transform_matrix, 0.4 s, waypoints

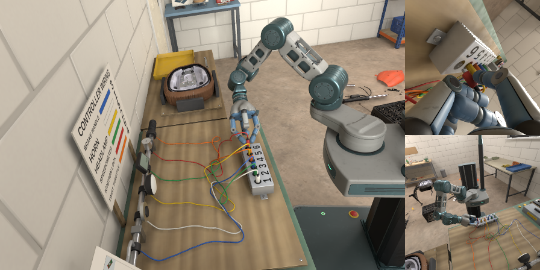R 460 -18 84, -15 84 -52, -9 51 85, 0, tips 0 19 132, 14 0 160, 0 -19 97, -14 0 159. Base. Camera 439 866 790, 17 -78 -60, -98 -12 -12
matrix: -0.984 -0.093 -0.155 0.460 -0.180 0.514 0.839 -0.018 0.002 0.853 -0.522 0.084; gripper: 0.000; thumb: 0.000 0.019 0.132; index: 0.014 0.000 0.160; middle: 0.000 -0.019 0.097; ring: -0.014 0.000 0.159
base: 0.000 0.000 0.000

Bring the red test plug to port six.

matrix: -0.984 -0.091 -0.156 0.460 -0.180 0.502 0.846 -0.019 0.002 0.860 -0.510 0.077; thumb: 0.000 0.025 0.126; index: 0.000 0.000 0.153; middle: 0.000 -0.023 0.097; ring: -0.001 0.000 0.152
base: 0.000 0.000 0.001
